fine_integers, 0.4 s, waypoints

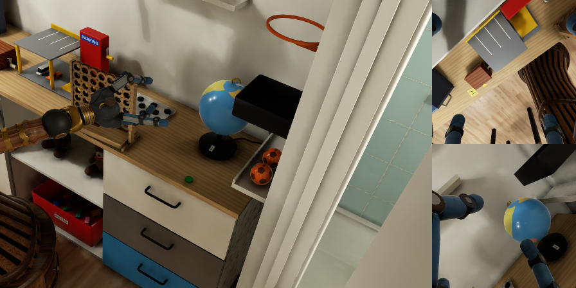R 614 -227 1164, 95 27 14, 15 1 -99, 80, tips 0 -50 179, 145 0 158, 0 49 178, -146 0 158. L 361 484 1407, 10 1 -99, 77 -63 7, 195, tips 0 110 179, 110 0 179, 0 -110 179, -110 0 179. Camera 381 -1335 1895, 32 72 -61, 95 -28 17
61361,-22662,116412,-12209,9017,-10793,7957,0,-4976,17885,14544,2,15779,0,4941,17845,-14552,2,15772,36145,48428,140714,28035,13336,1491,19540,0,10979,17881,10987,0,17877,-1,-10987,17877,-10986,1,17877

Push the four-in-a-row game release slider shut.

53620,-12351,108840,-15917,8035,-8309,8009,0,-4991,17931,14573,2,15753,-1,4975,17854,-14578,2,15749,36148,48429,140713,28024,13322,1501,19540,0,10979,17881,10987,0,17877,-1,-10987,17877,-10986,1,17877
